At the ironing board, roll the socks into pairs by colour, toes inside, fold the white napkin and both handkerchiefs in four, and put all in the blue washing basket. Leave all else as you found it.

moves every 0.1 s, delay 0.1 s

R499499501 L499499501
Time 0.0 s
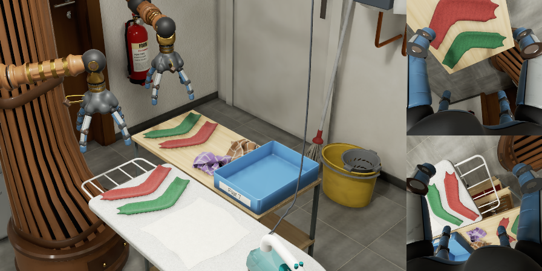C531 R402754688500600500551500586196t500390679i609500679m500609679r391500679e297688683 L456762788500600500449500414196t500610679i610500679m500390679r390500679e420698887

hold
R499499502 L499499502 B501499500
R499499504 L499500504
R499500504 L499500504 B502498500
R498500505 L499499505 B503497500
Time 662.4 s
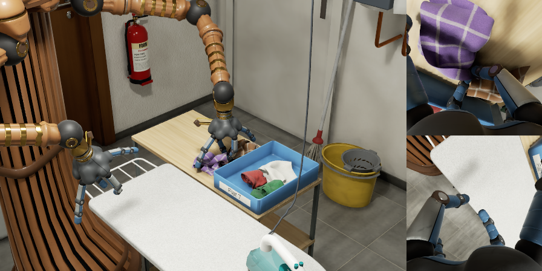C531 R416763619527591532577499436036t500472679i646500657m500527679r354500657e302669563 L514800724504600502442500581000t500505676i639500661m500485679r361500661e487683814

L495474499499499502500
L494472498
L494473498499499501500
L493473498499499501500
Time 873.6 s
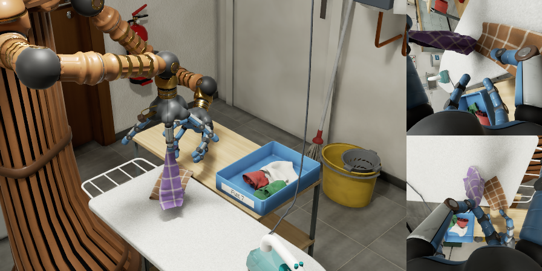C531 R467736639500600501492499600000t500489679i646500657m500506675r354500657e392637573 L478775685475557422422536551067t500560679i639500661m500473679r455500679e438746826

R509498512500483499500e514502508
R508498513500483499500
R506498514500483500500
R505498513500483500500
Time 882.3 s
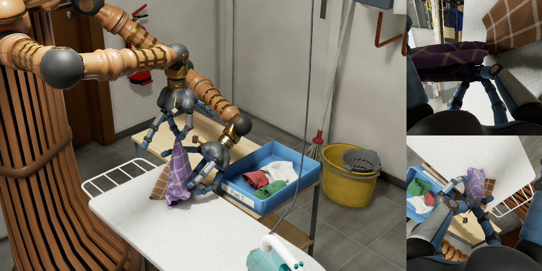C531 R472735653500600501432499574000t500489679i646500657m500506675r354500657e402639579 L479785652434550444470551581000t500504675i639500661m500486680r465500679e468732778

R498499500 L499498502t500497499
R497499498 L500497504502499499500
R495500496 L500496506504498499500
R494500495 L500496506504498499500
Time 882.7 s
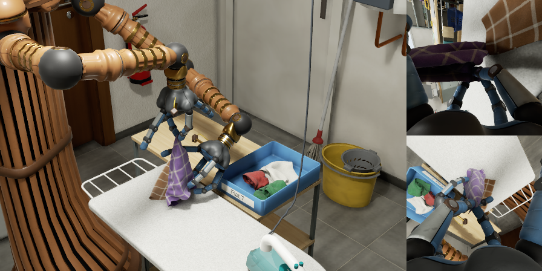C531 R471735651500600501432499574000t500489679i646500657m500506675r354500657e401639578 L480785653436552444469549582000t500503675i639500661m500485680r465500679e469731780

R494499495500500499500 L500496506504499498500
R495499495 L500496507505499498500t500496497
R495499494 L501495507505498498500
R494499493 L501495507505498498500t500497498
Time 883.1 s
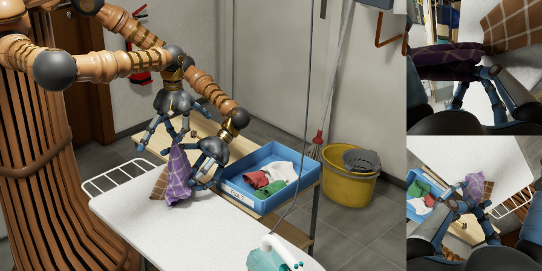C531 R469735649501600501432500574000t500489679i646500657m500506675r354500657e398639576 L480783656439558447468544584000t500503675i639500661m500486680r465500679e470730783

R493500494e494500496 L500494507505498498500
R493500494e494500496 L500494507505498498500t500498499
R494499493501500500500e492500495 L500493507506498498500
R494499493 L500492506506497497500
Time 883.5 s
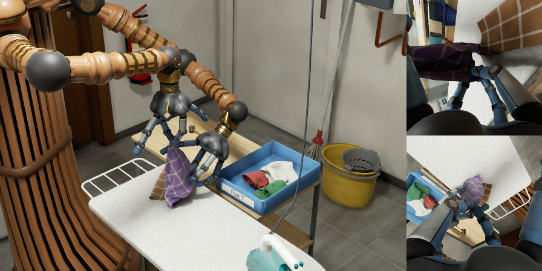C531 R467735645501600501432499574000t500489679i646500657m500506675r354500657e394638573 L481781659442564450466538586000t500504675i639500661m500486680r465500679e472727786

R493500493500499500500 L499492505505497497500t500497498e508489505
R493500493 L499491506505497498500
R493500493 L500490507506497498500
R493500493500500499500 L499491506506497498500
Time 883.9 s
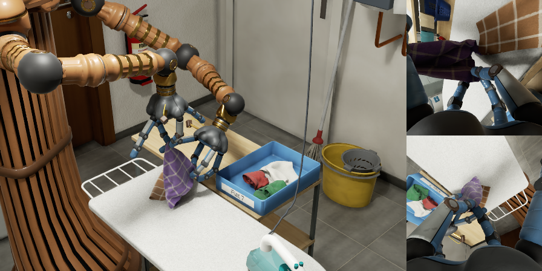C531 R464735642501600502431499573000t500489679i646500657m500506675r354500657e390638571 L481778661448571453463531588000t500504675i639500661m501486680r465500679e475723790

R493501492 L498490505506497497500
R493501492 L498489504506496497500
R493501492 L498489504506496497500
R493501492500499500500 L498489504506496497500
